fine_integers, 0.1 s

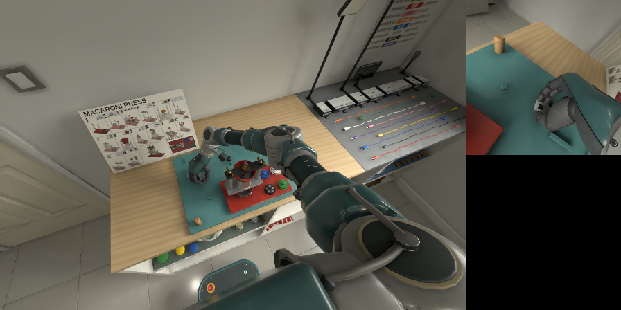R 511 -32 29, -21 -3 -98, -17 99 0, 16, tips 15 31 124, 24 62 125, 6 63 125, -10 40 59, -21 40 54. Base. Camera 121 -28 764, 53 -20 -83, -36 -93 0
51140,-3215,2913,2481,-29200,225,1636,1472,3107,12394,2354,6231,12525,570,6256,12527,-962,3980,5892,-2132,4029,5357,0,0,0

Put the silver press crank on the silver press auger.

51178,-3345,5269,2457,-29200,256,152,1697,5157,11643,2209,5133,12161,547,5167,12070,-965,4072,5772,-2123,4068,5221,1,4,1
